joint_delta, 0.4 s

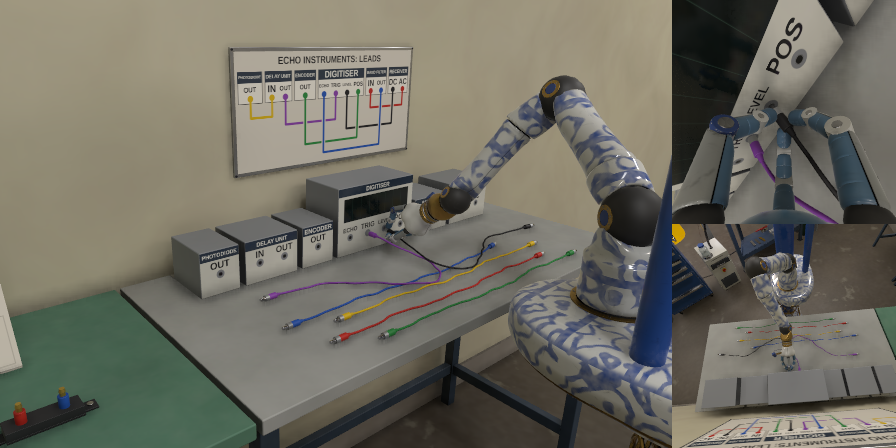R joints 36 54 37 111 14 -34 137, 692 -48 909, 82 -1 -57, -57 -1 -82, 15, tips 0 -18 146, 12 7 145, -13 7 145. Torso joints 568. Base. Camera -330 1025 1435, 72 -61 -33, -64 -77 2

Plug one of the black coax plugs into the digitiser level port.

R500491501502506506499485t500508497i493496496m508495495 B500500500
